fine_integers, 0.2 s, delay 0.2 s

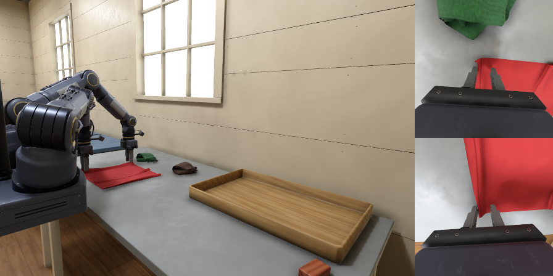R 330 354 833, -1 0 -100, 0 -100 0, 30. L 576 354 834, -1 0 -100, 0 -100 0, 30. Base. Camera -101 -921 1208, 71 68 -17, 70 -72 3
33046,35354,83300,31412,67,-88,2963,57599,35365,83372,31367,16,-79,3016,0,0,0

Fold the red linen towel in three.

33312,34495,85704,31316,2622,-6,4063,57274,34537,85721,31284,-2457,15,4116,3,3,-1
